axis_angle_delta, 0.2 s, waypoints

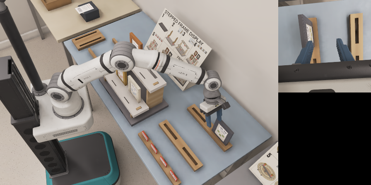R 704 -351 189, 11 -35 -93, -96 -28 0, 50. Base. Camera 205 -872 1252, 16 58 -80, 96 -27 0

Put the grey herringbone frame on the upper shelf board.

position: 3.6 -0.1 -1.2; rotation: -1.00 0.09 0.04 0.5; gripper: 4.2
base: 0.0 0.0 0.0
